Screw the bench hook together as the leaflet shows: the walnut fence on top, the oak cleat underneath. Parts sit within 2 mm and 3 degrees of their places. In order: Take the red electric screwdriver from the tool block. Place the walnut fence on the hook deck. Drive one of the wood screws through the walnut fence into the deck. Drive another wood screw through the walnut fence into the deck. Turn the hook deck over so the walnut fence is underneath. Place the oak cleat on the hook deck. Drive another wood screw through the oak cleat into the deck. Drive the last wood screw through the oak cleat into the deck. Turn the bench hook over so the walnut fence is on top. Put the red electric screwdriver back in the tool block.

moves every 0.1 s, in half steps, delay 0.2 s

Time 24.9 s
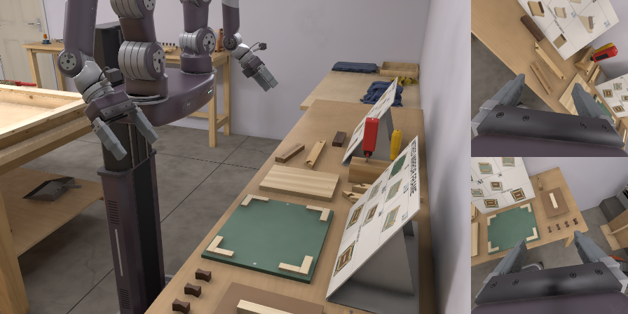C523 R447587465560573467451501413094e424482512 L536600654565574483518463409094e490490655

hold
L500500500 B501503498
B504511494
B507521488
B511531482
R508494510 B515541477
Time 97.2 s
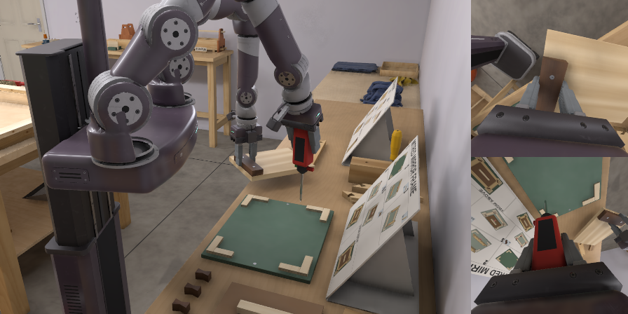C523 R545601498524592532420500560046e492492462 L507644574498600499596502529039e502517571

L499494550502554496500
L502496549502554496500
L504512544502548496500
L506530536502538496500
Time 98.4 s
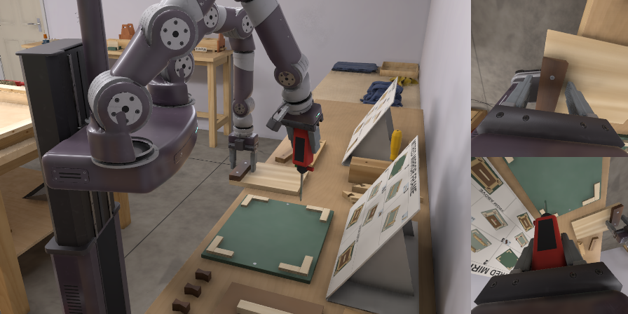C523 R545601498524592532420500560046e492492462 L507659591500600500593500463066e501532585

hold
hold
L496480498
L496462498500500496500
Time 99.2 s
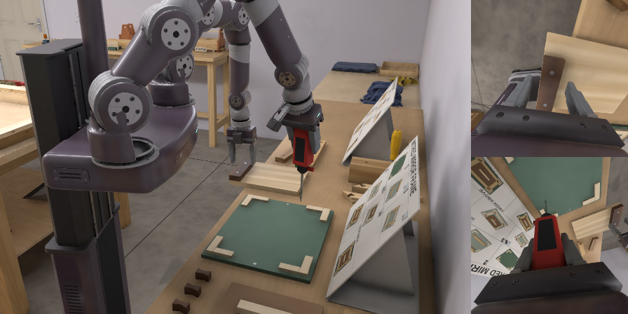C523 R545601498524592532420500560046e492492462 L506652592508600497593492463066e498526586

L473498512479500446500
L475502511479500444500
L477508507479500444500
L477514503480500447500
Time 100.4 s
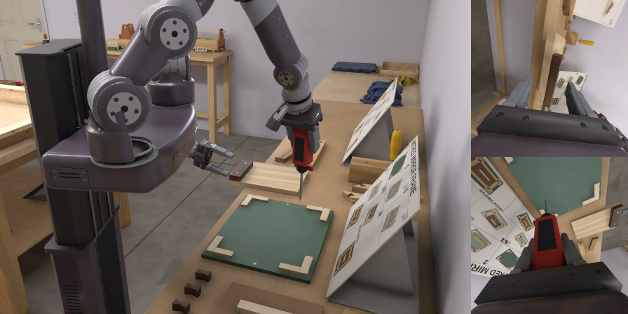C523 R544601498524592532420501560046e492492462 L496658595591521464520402493066e445574607

L505504498495498482500
hold
hold
hold
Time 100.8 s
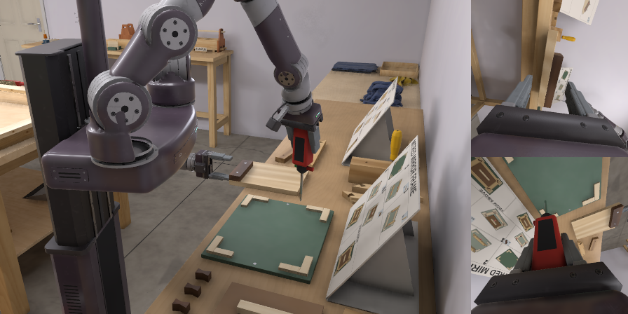C523 R545601498524592532420500560046e492492462 L497660595593500463500400500066e445593601

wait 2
L501498498
hold
L501498498
hold
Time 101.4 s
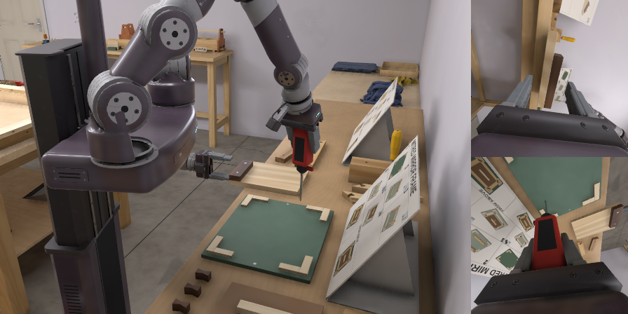C523 R545601498524592532420500560046e492492462 L498660595593500463500400500066e445593601

hold
Re507494503 L510498493498500499500
L523498489
L533498486
L538498484
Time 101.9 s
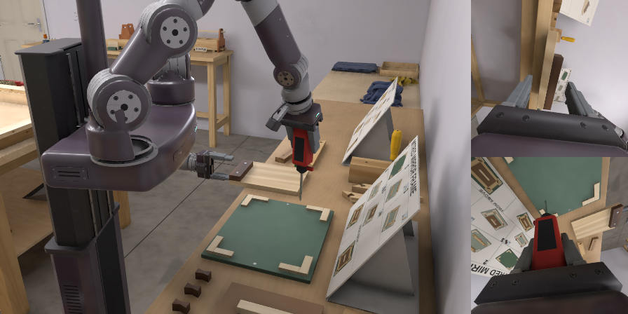C523 R544600498524592532420501560046e493492462 L499660594593500463500400500066e446593601

L536496484
L531498486
L518498490
L504498495500498500460
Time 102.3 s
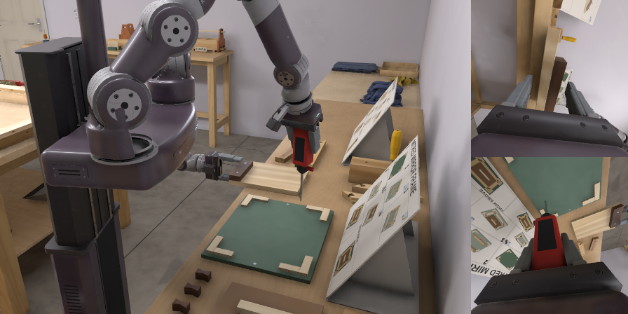C523 R545601498524592532420501560046e493491463 L508660591593500463500400500066e453592601

L501498498500500500460
L501498498500500500460
L501498498500500500463
hold
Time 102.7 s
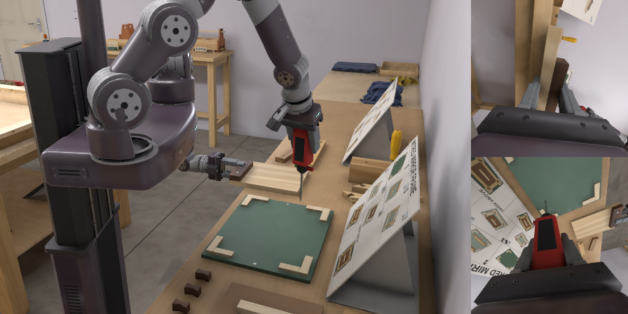C523 R545601498524592532420501560046e493491463 L509660591593500463500400501037e454592601

hold
hold
hold
hold
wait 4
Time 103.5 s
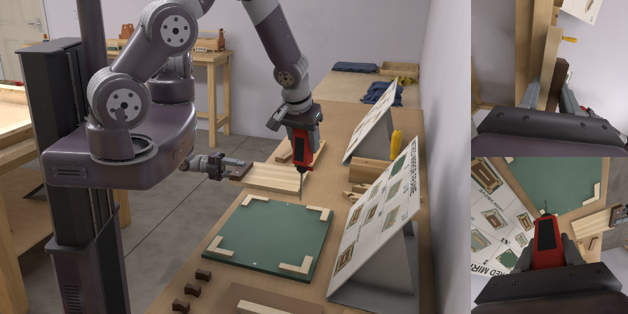C523 R545601498524592532420500560046e493491463 L509660591593500464500400501037e454592601

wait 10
L501486498502500505500
L503472497506500511500
L505458498509500519500
L506446496510500527500
L509440495513500530500
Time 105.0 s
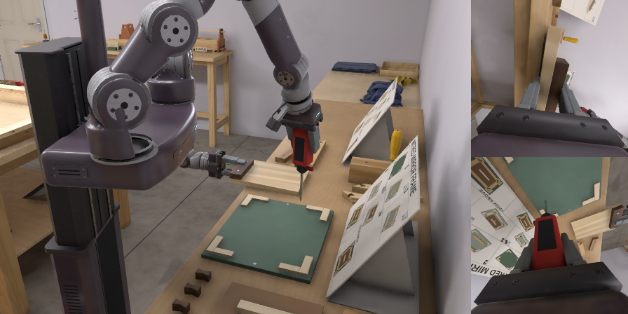C523 R545601498524592532420501560046e493491463 L510657591593505464505400499038e455586603

L514434493514500533500
L521424492515502540500
L527410488515502544500
L531402486512498545500
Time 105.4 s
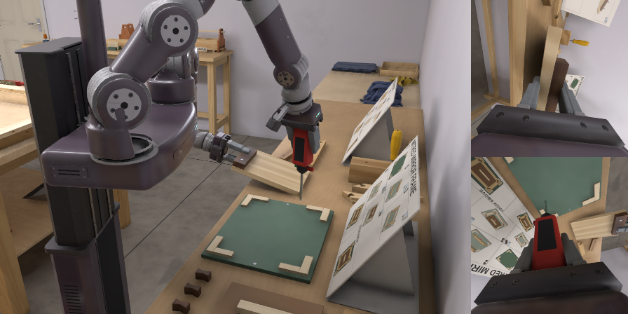C523 R545601498524592532420501560046e493491463 L512645590590529466527404490038e459560608

L529402485507496543500
L526396486501492540500
L524396487496486538500
L520402490491478538500
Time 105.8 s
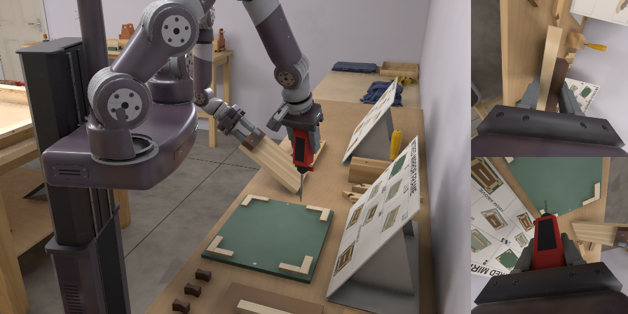C523 R545601498524592532420500560046e493491463 L519625587571565473562424482038e476514594

L515416491490470537500
L510436493487464534500
L506450496483458527500
L503464499478452519500
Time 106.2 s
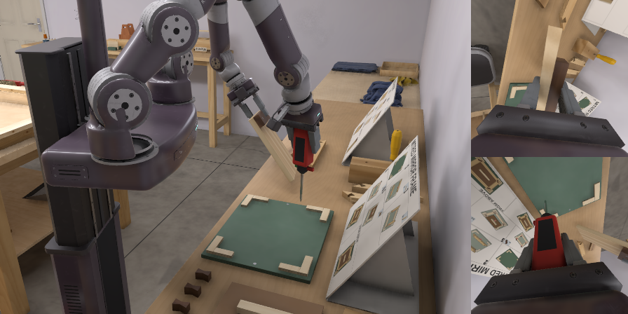C523 R545601498524592532420500560046e493491463 L522609585553582479583445495037e480495579

L500470500476450513500
L498476499475450511500
L498482499475450506500
L499484497475448506500
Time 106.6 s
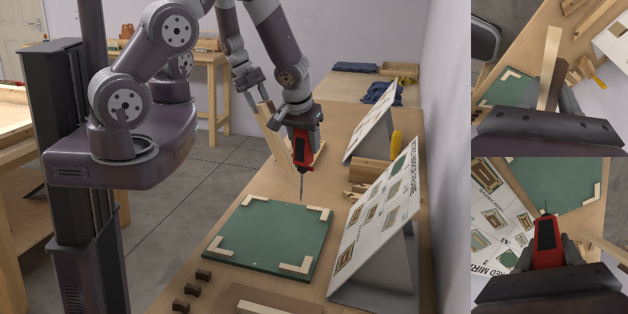C523 R545601498524592532420500560046e493491463 L523601585543589483588464532037e481487571

L497486497474450508500
L497490497474450508500
L498492499474450508500
L496492498474450508500
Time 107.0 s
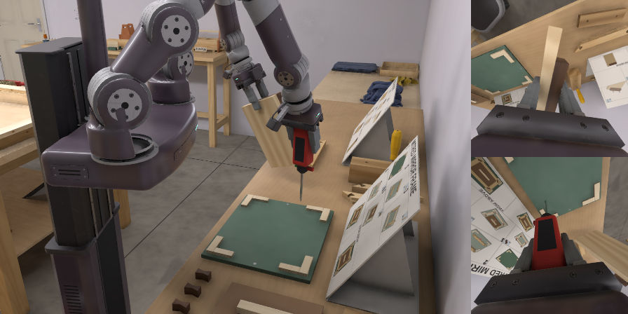C523 R545601498524592532420500560046e493491463 L523599585543589483568481571037e480485570

L496492498475450506500
L496494498473448505500
L496494498472450507500
L497496497474450508500
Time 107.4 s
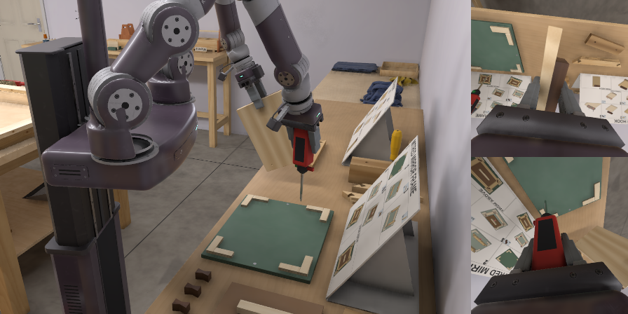C523 R545601498524592532420500560046e493491463 L523598585543589483536500593037e480485570

L497498497474450508500
L498500499475450506500
L498504499475450506500
L496506498475450506500
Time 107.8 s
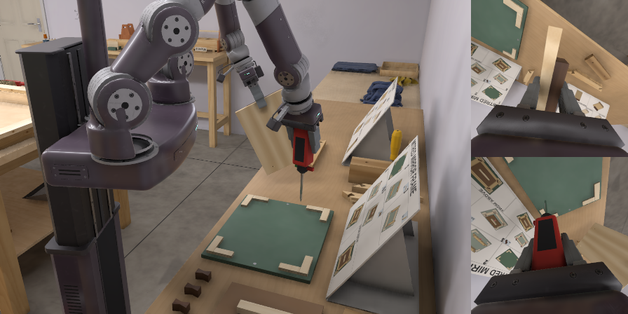C523 R545601498524592532420500560046e493491463 L523599585543589483502518598037e480485570

L496508498475450506500
L498510499473450505500
L498514499472452504500
L496518500470452499500
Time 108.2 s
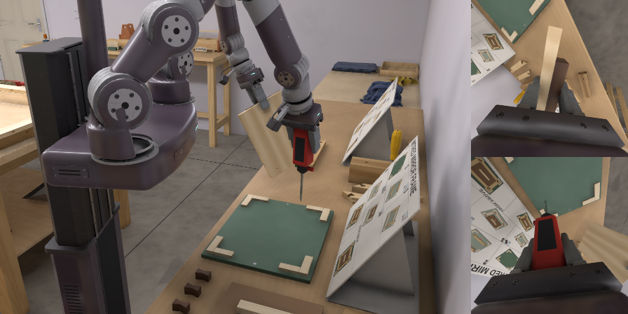C523 R545601498524592532420500560046e493491463 L523602586544589485459535584037e482487573

L495526502468454492500
L492538503465458484500
L488548503464464477500
L479560508464472468500
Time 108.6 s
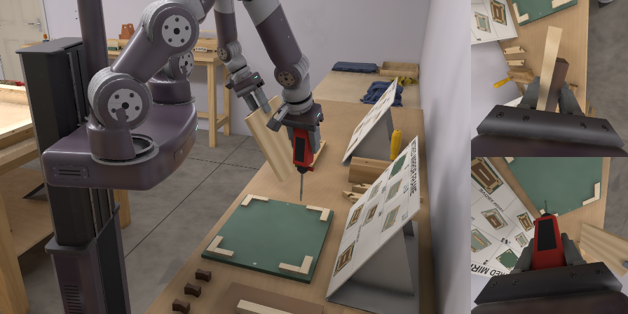C523 R545601498524592532420500560046e493491463 L524606586550585482436550559037e483491579

L471572511467478463500
L464580512471486458500
L461582513476492456500
L459586512480496453500
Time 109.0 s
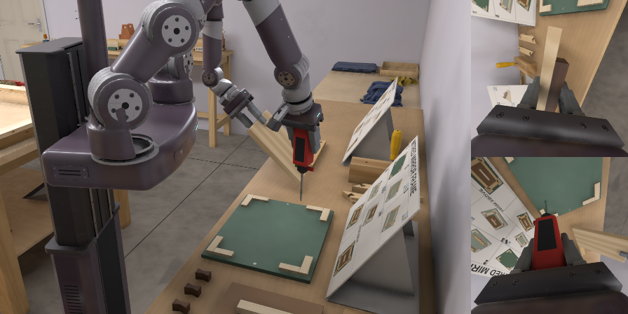C523 R545601498524592532420500560046e493491463 L520622589574562474443578524038e474522605

L460586510483498450500
L469588505485498451500
L477588503486498454500
L483572499489498462500
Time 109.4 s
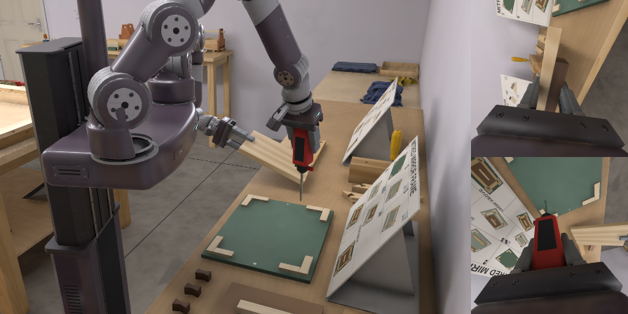C523 R545601498524592532420500560046e493491462 L513641592591527467475596509038e458562613

L488552497491498472500
L495526497496498485500
L498504495499498493500
hold
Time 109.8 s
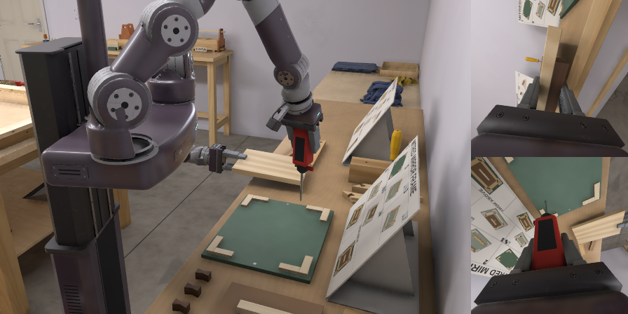C523 R545601498524592532420500560046e493491462 L510656592594502467498600500038e454587606

hold
L498494499
hold
hold
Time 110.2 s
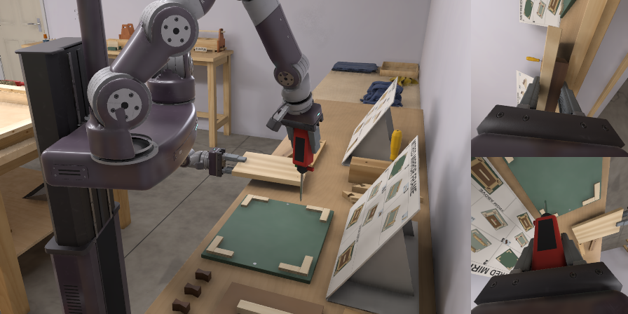C523 R545601498524592532420500560046e493491462 L510656592595502468498600500038e454587606

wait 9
L497502497500506496500
L495510496499510493500
L496514494499508493500
L498516495
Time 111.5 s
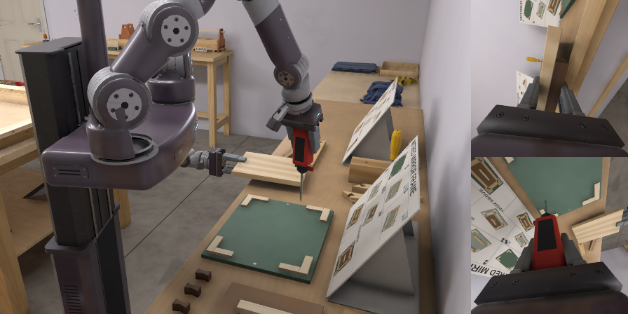C523 R545601498524592532420500560046e493491462 L510657592593501464499600501038e455589605

L497516497
L497514497498500495500
L497512497
L499512497499500497528
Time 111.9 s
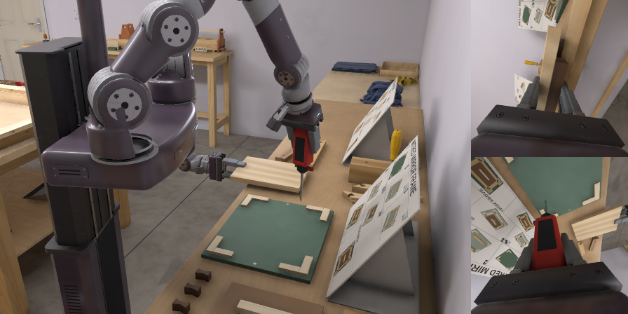C523 R545601498524592532420500560046e493491462 L509662592593500462500600501038e455595602

L499506497499500497500
hold
hold
hold
